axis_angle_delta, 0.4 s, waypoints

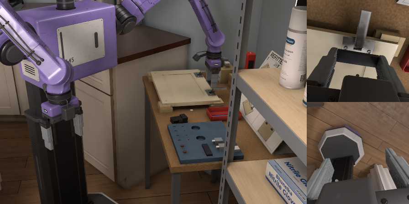R 340 -250 981, 0 0 -100, -1 -100 0, 94. L 289 609 876, 0 0 -100, 77 -64 0, 70. Base. Camera 1145 -757 1548, -60 67 -44, 74 67 1

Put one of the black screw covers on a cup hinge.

right position: 0.0 0.0 0.0; rotation: 0.07 -0.03 1.00 0.5
left position: -0.4 -0.7 -2.1; rotation: -0.35 0.00 0.94 0.5; gripper: 6.0
base: 0.0 0.0 0.0
